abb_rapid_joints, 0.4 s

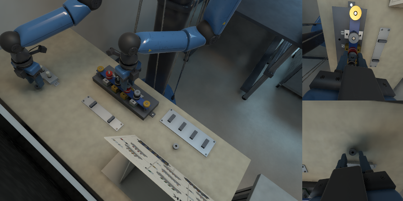R joints 24 13 70 0 -83 -25, 472 -392 840, 0 0 -100, 1 -100 0, 39. L joints -43 -2 102 0 -99 111, 332 -17 910, 0 0 -100, 93 -36 0, 31. Torso joints 817. Base. Camera 787 203 1588, -53 -12 -84, -41 90 13
T_ROB_R: MoveAbsJ [24.3,13.3,70.0,0.1,-83.4,-25.0], vmax, fine, tool0;
T_ROB_R: g_MoveTo 38.6;
T_ROB_L: MoveAbsJ [-42.7,-2.1,101.6,-0.2,-99.4,111.4], vmax, fine, tool0;
T_ROB_L: g_MoveTo 30.7;
Set_torso [817.5];
Set_base [0.0,0.0,0.0];

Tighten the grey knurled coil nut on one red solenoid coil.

T_ROB_L: MoveAbsJ [-42.6,-2.1,101.6,0.0,-99.6,162.7], vmax, fine, tool0;
T_ROB_L: g_MoveTo 14.7;
